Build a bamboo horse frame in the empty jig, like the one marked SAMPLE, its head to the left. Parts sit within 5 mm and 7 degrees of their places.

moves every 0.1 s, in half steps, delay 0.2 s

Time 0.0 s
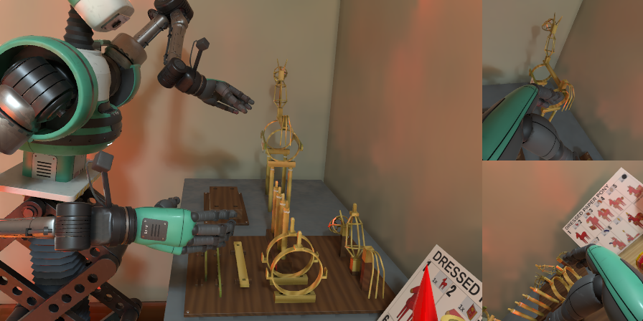C515 R485575424543514589589507456096t515488623i521606624m504606625r487607622l472604602e363578417 L505543536585551485483500402096t515512623i521394624m504394625r487393622l472396602e448477586

hold
R500492500e505504512 L498492500e504504506
R498478500e512506527 L498478500e507504517
R498464500e514498531 L498464500e508500521
R498466502e514490527 L500466500e510502521
R500478500e512494521 L500480500e515514519
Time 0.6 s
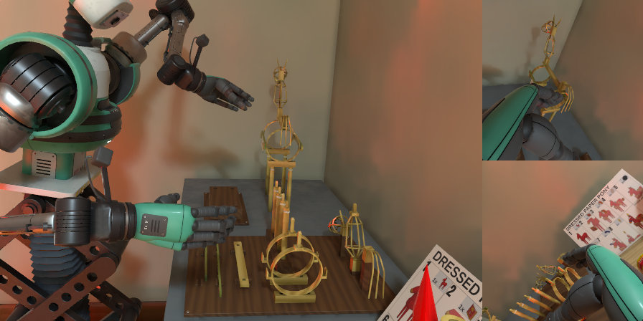C515 R485572424543513589589507456096t515488623i521606624m504606625r487607622l472604602e364579419 L505539535585551485483500402096t515512623i521394624m504394625r487393622l472396602e449477588

R502494500e509502515 L502496500e515524515
Le509520511
hold
L500498500
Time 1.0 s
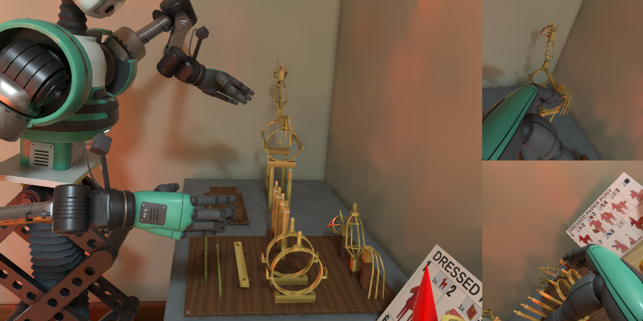C515 R485569424543514589589507456096t515488623i521606624m504606625r487607622l472604602e366578424 L505536536584551485483500401096t515512623i521394624m504394625r487393622l472396602e451479591

hold
hold
R506498502496498498500
R515498509490496497500
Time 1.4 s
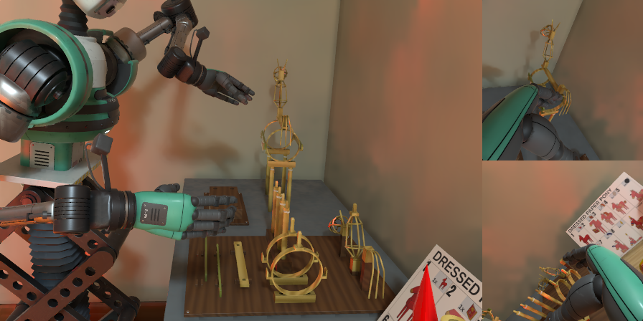C515 R485569424543514589589507456096t515488623i521606624m504606625r487607622l472604602e367578424 L505536536585551485483500402096t515512623i521394624m504394625r487393622l472396602e452481592

R529496518482494495500
R540492525475492490500e538514475
R550486530465490485500e553518470
R557482537459488483500e563516463
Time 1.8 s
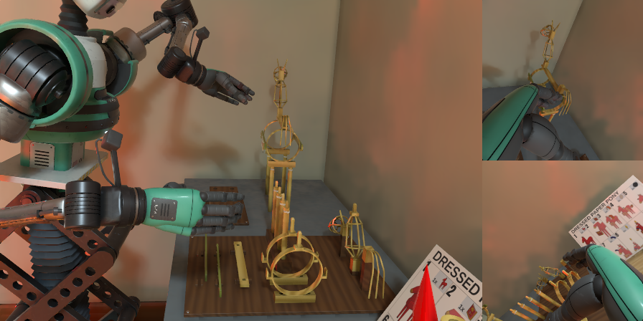C515 R489568427541520589591500458096t515488623i521606624m504606625r487607622l472604602e369579421 L505536536585551485483500402096t515512623i521394624m504394625r487393622l472396602e452481592

R565476545455486480500e574512456
R568472555457484481500e582508456
R567470567465482481500e589506461
R562468583475480486500e595504469
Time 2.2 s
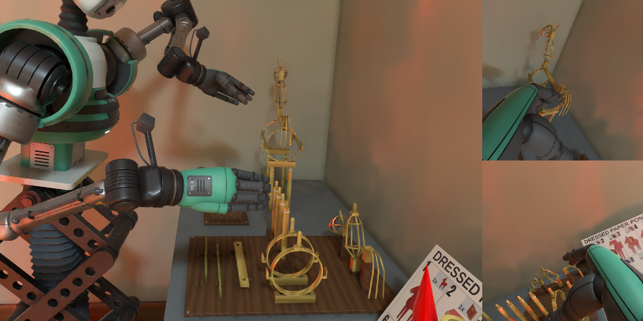C515 R501565435536540584593478471096t515488623i521606624m504606625r487607622l472604602e382582414 L505536536585551485483500402096t515512623i521394624m504394625r487393622l472396602e452481592

R555470597483478493500
R548470606484476495500
R542474608482476497500
R538478605478478496500e604474480
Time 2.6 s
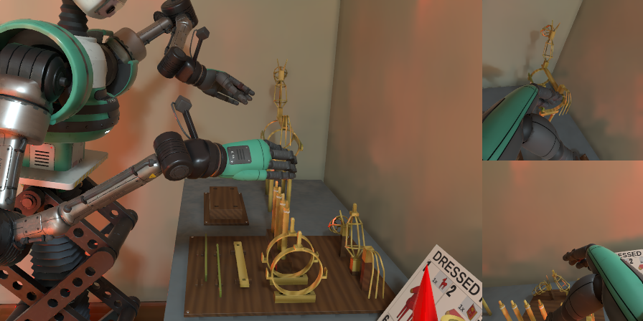C515 R513560452527552581594467490096t515488623i521606624m504606625r487607622l472604602e401583406 L505536536585551485483500402096t515512623i521394624m504394625r487393622l472396602e452481592

R535482597474480498500e600462476
R530490583470484498500e596454475
R529496568466490495500e588448479
R530502553464494495500e580442478
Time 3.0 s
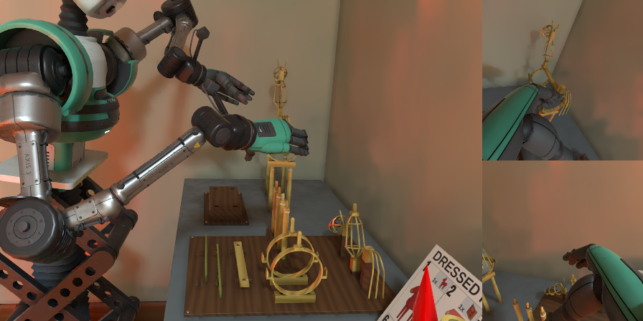C515 R521557473515565575593465511096t515488623i521606624m504606625r487607622l472604602e423578402 L505536536585551485483500401096t515512623i521394624m504394625r487393622l472396602e452480592

R533504535462498493500e572436478
R535508517462502493500e562434479
R536510501462506493500e552432478
R539508485465510491500e544432479
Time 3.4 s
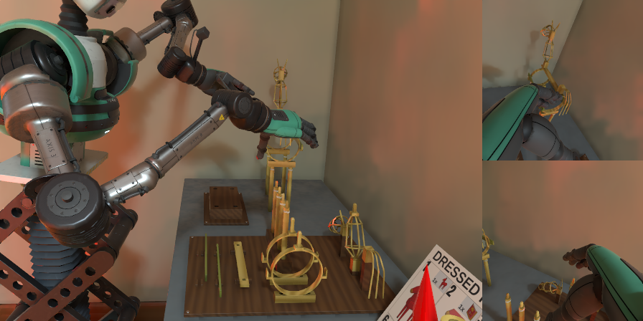C515 R527558482515581556591466524096t515488623i521606624m504606625r487607622l472604602e439566398 L505536536585551485483500402096t515512623i521394624m504394625r487393622l472396602e452480592

R540508473467512491500e534436481
R539504465469514492500e525440482
R537498457473514492500e519444483
R534496454477514492500e513452485
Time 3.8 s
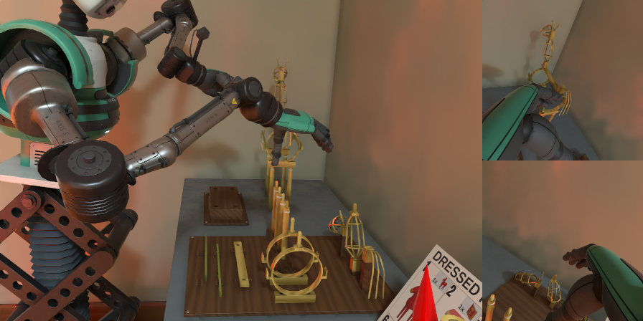C515 R535561477523592533591468527096t515488623i521606624m504606625r487607622l472604602e449553393 L505536536585551485483500402096t515512623i521394624m504394625r487393622l472396602e452481592

R530496456479514492500e509458487
R525494460483512493500e507464489
R521494466487510493500e503472490
R514494473490508495500e500480494
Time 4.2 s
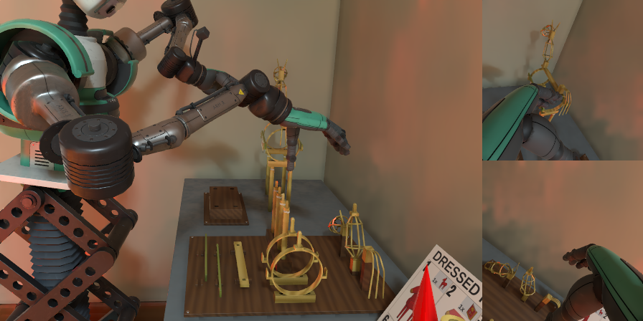C515 R543561468530594515591467523096t515488623i521606624m504606625r487607622l472604602e452543390 L505536536585551485483500402096t515512623i521394624m504394625r487393622l472396602e452480592

R507496485494504498500e500488498
R502498494
hold
hold
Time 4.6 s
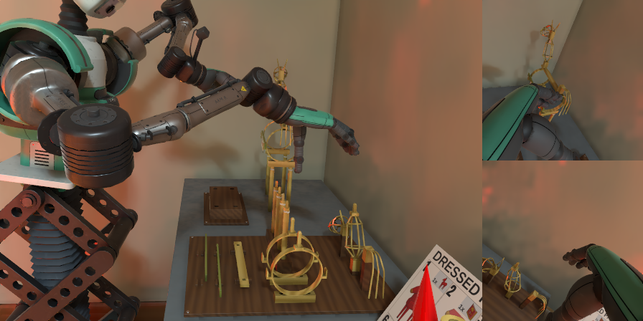C515 R545560463533594508592466521096t515488623i521606624m504606625r487607622l472604602e452538389 L505536536585551485483500402096t515512623i521394624m504394625r487393622l472396602e452480592

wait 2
L500500498498500500500
L500504496496500500500
R500500500 L501508492494500502500
L501512488490500503500e510516503
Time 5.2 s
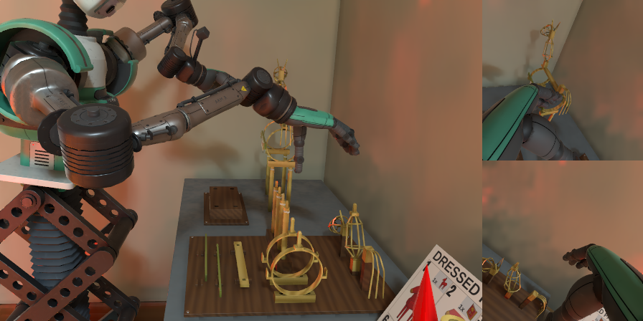C515 R545560463533594508592466521096t515488623i521606624m504606625r487607622l472604602e452538389 L505536535585551485483500402096t515512623i521394624m504394625r487393622l472396602e452480592

L503514484486500503500e512522505
L503518482484500503500e514524505
L504520480480500504500e514528503
L502524478476498504500e518534505
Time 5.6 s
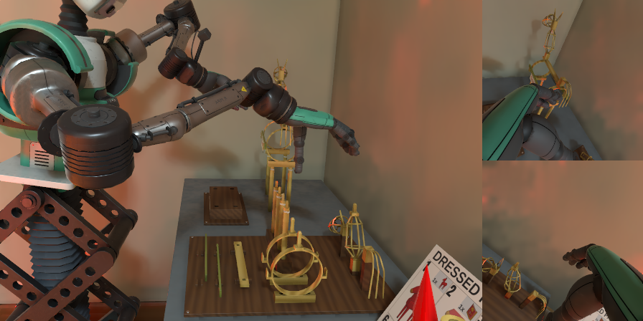C515 R545560463533594508592466521096t515488623i521606624m504606625r487607622l472604602e452538389 L506539533584551481483491402096t515512623i521394624m504394625r487393622l472396602e454483592

L502528474473496506500e522542506
L502530472471496508500e520544504
L504532472467494507500e518548505
L504534472463492509500e515554509
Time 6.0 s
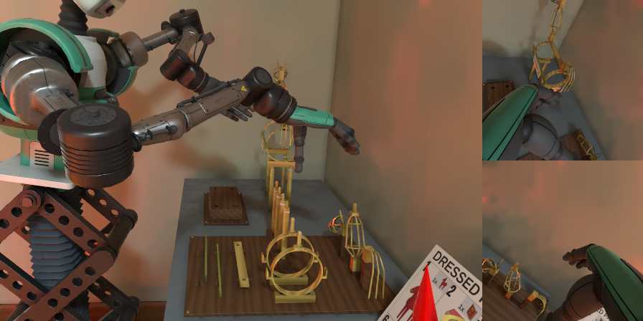C515 R545560463533594508592466521096t515488623i521606624m504606625r487607622l472604602e452538389 L506544527582550474486474404096t515512623i521394624m504394625r487393622l472396602e458490593

L502536470461490511500e517560507
L502538472461486511500e515564507
L504540474459482511500e511566509
L504544476457480513500e507572509
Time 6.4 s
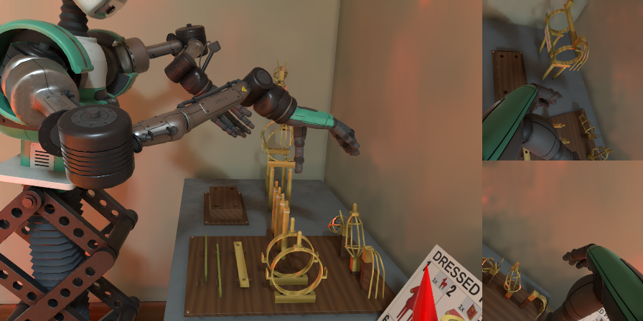C515 R546560463533594508592466521096t515488623i521606624m504606625r487607622l472604602e452538389 L507551521581549467495450414096t515512623i521394624m504394625r487393622l472396602e461501594

L504544478455478514500e501576510
L503550482454474518500e497582512
L507548489454470518500e491580511
L504554494454466518500e485582509
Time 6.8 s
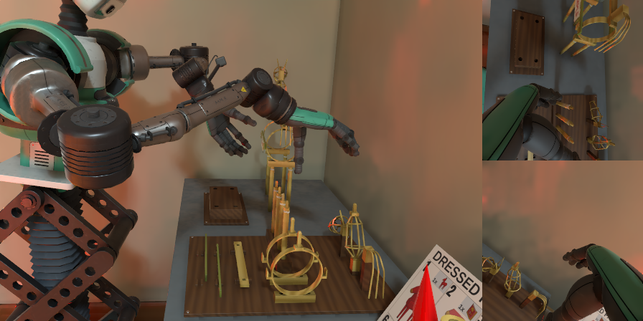C515 R545560463533594508592466521096t515488623i521606624m504606625r487607622l472604602e452538389 L508560516582546465513427433096t515512623i521394624m504394625r487393622l472396602e463515595

L504556498454462520500e477584510
L502556498452458522500e471584510
L496556494450456524500e467584507
L491550487446454526500e464582503
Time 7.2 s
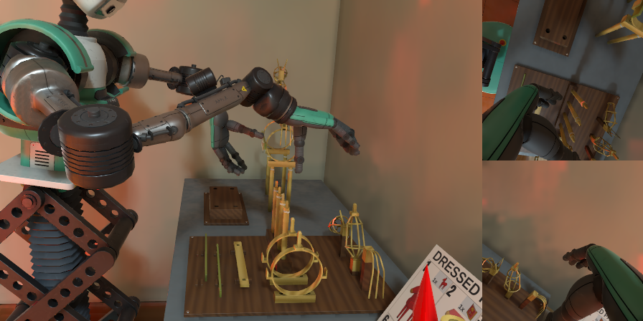C515 R546560463533594508592466521096t515488623i521606624m504606625r487607622l472604602e452538389 L509572515583548471538414467096t515512623i521394624m504394625r487393622l472396602e461532597

L488536479442452528500e458580501
L484520469436452529500e454580494
L483502461427450532500e449580490
L483484461421446536500e443578487
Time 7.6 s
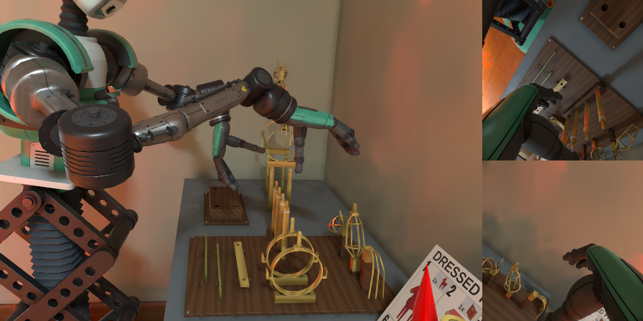C515 R546560463533594508592466521096t515488623i521606624m504606625r487607622l472604602e452538389 L507581512581554480558420517096t515512623i521394624m504394625r487393622l472396602e453549597

L487472467419444540500e437574485
L488468475420448542500e431570483
L485468485422454546500e425568480
L479474490424462548500e418564475
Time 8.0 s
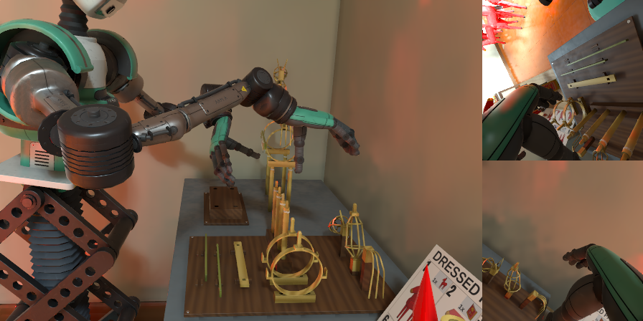C515 R546560463533594508592466521096t515488623i521606624m504606625r487607622l472604602e452538389 L504578505573564477556463574096t515512623i521394624m504394625r487393622l472396602e442565595

L472480494426470546500e410560471
L466482495428478545500e406554467
L462482499428482543500e403548462
L463482507431484541500e399538460
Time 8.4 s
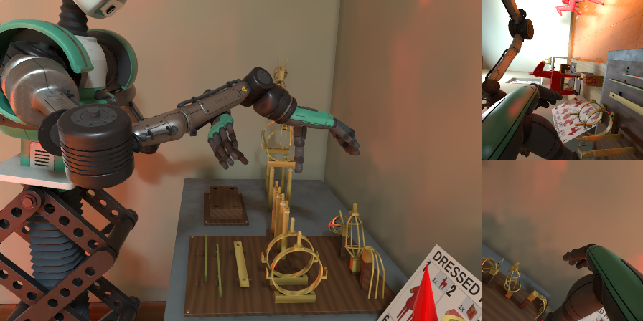C515 R546560463533594508592466521096t515488623i521606624m504606625r487607622l472604602e452538389 L499573502558570458536524590096t515512623i521394624m504394625r487393622l472396602e426578590

L467484517431484537500
L472486530433480535500
L478492544437476533500
L483498559443472532500e399500460
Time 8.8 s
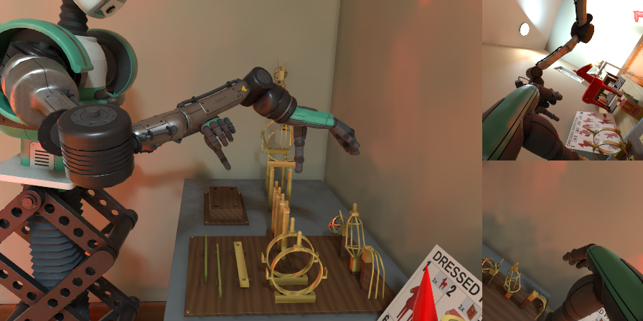C515 R546560463533594508592466521096t515488623i521606624m504606625r487607622l472604602e452538389 L491570504546558432511572569096t515512623i521394624m504394625r487393622l472396602e405586582

L486506571447470530500e402490464
L488512579452466528500e407484463
L485518583456464527500e413478461
L481524587462464525500e419472464
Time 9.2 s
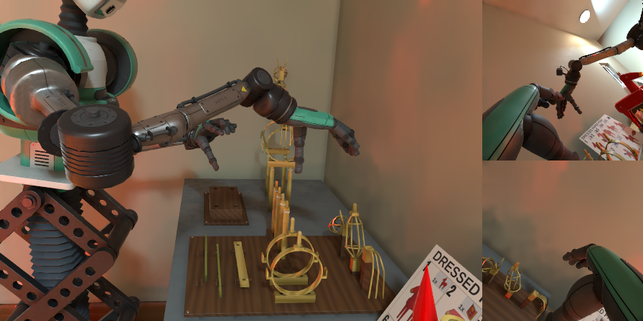C515 R546560463533594508592466521096t515488623i521606624m504606625r487607622l472604602e452538389 L488569517549540423481592534096t515512623i521394624m504394625r487393622l472396602e384586574

L477528588466466523500e424466466
L475530588470466524500e432464467
L471532584474466522500e438464469
L468530580478468520500e444464472
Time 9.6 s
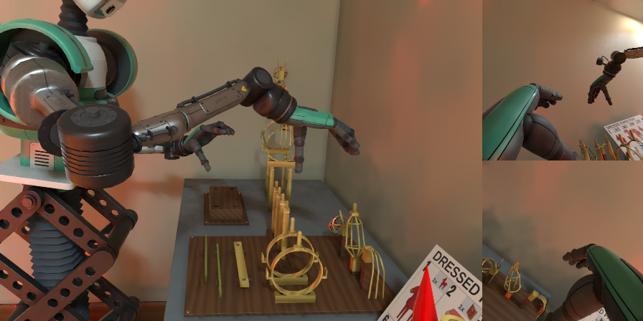C515 R546560463533594508592466521096t515488623i521606624m504606625r487607622l472604602e452538389 L485574536562530427458591502096t515512623i521394624m504394625r487393622l472396602e366581567

L466528574482470519500e452464474
L467526568485474515500e460466475
L467524560487476513500e466468479
L470520554489478513500e471470484
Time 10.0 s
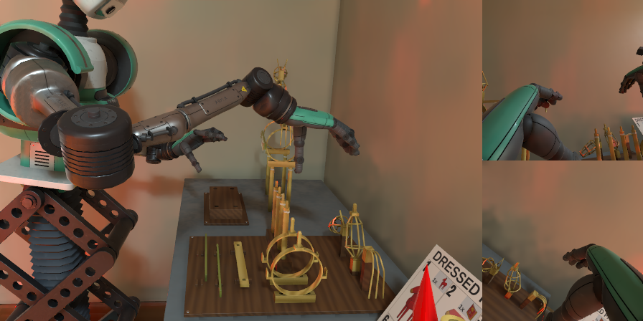C515 R546560463533594508592466521096t515488623i521606624m504606625r487607622l472604602e452538389 L479581553572531438447582478096t515512623i521394624m504394625r487393622l472396602e354573561

L472516544493482511500e475474486
L475512536493486508500e481478486
L482512529496488506500e487484489
L486508519498492504500e491488493
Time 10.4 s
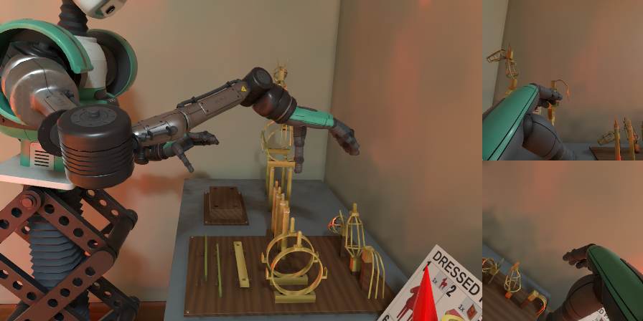C515 R545560463533594508592466521096t515488623i521606624m504606625r487607622l472604602e452538389 L473585564578533447444575465096t515512623i521394624m504394625r487393622l472396602e347567558

L493504509498496504500
L498500504
L500498500500500500500
hold
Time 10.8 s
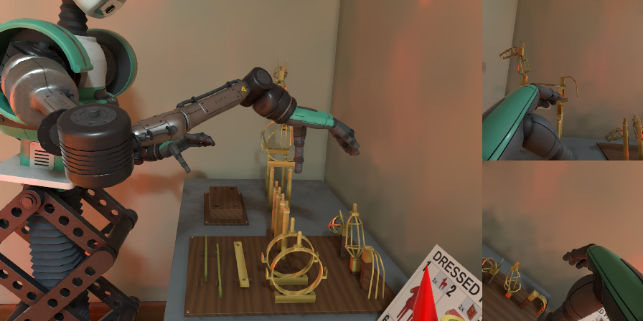C515 R545560463533594508592466521096t515488623i521606624m504606625r487607622l472604602e452538389 L470587568579534450444572460096t515512623i521394624m504394625r487393622l472396602e345564557

hold
L500500500
B497504501
B491511502
B485518504
B480524505
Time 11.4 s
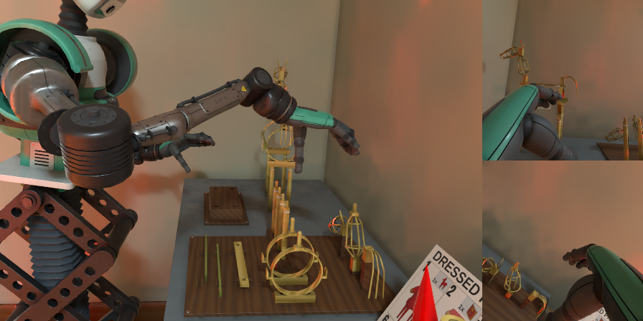C515 R545560463533594508592466521096t515488623i521606624m504606625r487607622l472604602e452538390 L470587568579535450444573461096t515512623i521394624m504394625r487393622l472396602e345564557

B475530506
B471535507
B469538508
B468540509
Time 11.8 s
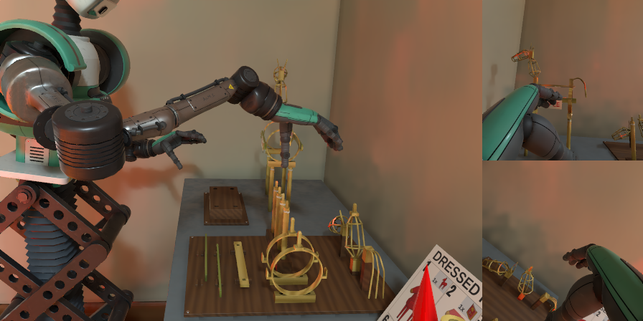C515 R538560474533594509591466523096t515488623i521606624m504606625r487607622l472604602e445538399 L461587578580534451444573460096t515512623i521394624m504394625r487393622l472396602e336564565

B467540509
B467539509
B469537508
B472534507
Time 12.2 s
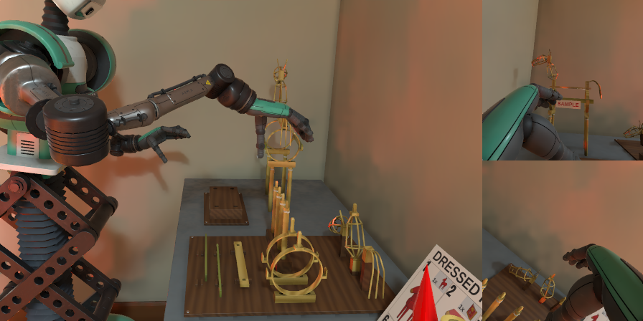C515 R525560494533594509591466525096t515488623i521606624m504606625r487607622l472604602e434538416 L446587596581534453445573458096t515512623i521394624m504394625r487393622l472396602e321564580

B477529506
B482523505
B487516503
B493508501
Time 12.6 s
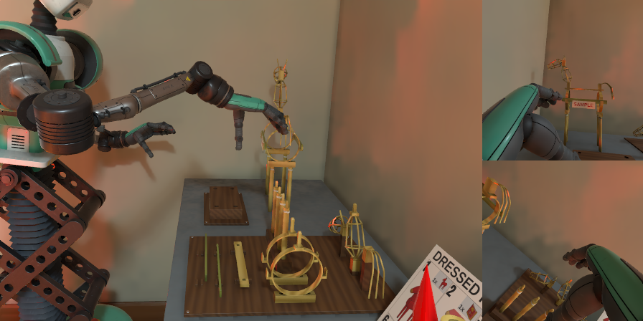C515 R512560510533594510590466527096t515488623i521606624m504606625r487607622l472604602e424538431 L431587610582534455446573457096t515512623i521394624m504394625r487393622l472396602e308564592

hold
hold
hold
hold
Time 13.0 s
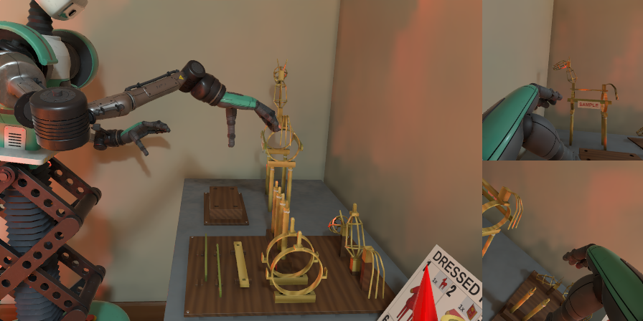C515 R509559515533594510590466527096t515488623i521606624m504606625r487607622l472604602e421538435 L427587615583534455446573457096t515512623i521394624m504394625r487393622l472396602e303564595

hold
hold
hold
hold
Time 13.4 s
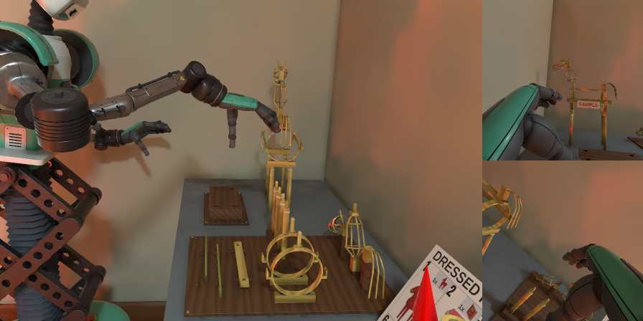C515 R509560515533594510590466527096t515488623i521606624m504606625r487607622l472604602e421538435 L427587615582534455446573457096t515512623i521394624m504394625r487393622l472396602e304564595

hold
Ri501500500r500489501l500498501
Ri502500500m501500500r500458494l502476507
Ri502500500m502500500r502437467l506446496
